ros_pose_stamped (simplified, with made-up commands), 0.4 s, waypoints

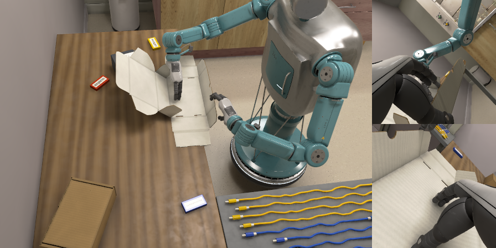R 588 -110 795, 2 2 -100, 21 98 2, 90, tips 15 -6 125, 21 97 126, 4 99 125. L 475 84 847, 10 -66 -74, -11 73 -67, 70, tips 15 -4 124, 22 -89 125, 4 -90 125. Base. Camera 976 913 1940, -25 -57 -79, -94 33 6
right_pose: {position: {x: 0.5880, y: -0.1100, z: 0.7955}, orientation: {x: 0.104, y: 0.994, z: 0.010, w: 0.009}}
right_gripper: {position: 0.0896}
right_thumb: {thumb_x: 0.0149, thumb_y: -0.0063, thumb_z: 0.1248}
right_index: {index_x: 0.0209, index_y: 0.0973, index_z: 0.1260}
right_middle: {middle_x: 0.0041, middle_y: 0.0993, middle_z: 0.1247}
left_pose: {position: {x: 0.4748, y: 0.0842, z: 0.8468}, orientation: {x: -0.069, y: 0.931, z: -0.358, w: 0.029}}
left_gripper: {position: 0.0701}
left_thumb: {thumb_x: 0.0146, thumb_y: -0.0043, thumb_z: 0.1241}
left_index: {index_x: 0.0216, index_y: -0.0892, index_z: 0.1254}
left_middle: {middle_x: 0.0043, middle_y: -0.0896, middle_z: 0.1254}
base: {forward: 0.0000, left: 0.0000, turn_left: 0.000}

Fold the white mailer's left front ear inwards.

right_pose: {position: {x: 0.5850, y: -0.1121, z: 0.7771}, orientation: {x: 0.101, y: 0.995, z: 0.004, w: -0.001}}
right_gripper: {position: 0.0739}
right_thumb: {thumb_x: 0.0151, thumb_y: 0.0073, thumb_z: 0.1269}
right_index: {index_x: 0.0204, index_y: 0.0891, index_z: 0.1274}
right_middle: {middle_x: 0.0044, middle_y: 0.0939, middle_z: 0.1259}
left_pose: {position: {x: 0.5037, y: 0.0800, z: 0.8561}, orientation: {x: -0.037, y: 0.928, z: -0.371, w: 0.017}}
left_thumb: {thumb_x: 0.0148, thumb_y: -0.0042, thumb_z: 0.1241}
left_index: {index_x: 0.0215, index_y: -0.0894, index_z: 0.1254}
left_middle: {middle_x: 0.0044, middle_y: -0.0897, middle_z: 0.1254}
base: {forward: -0.0001, left: 0.0001, turn_left: 0.000}
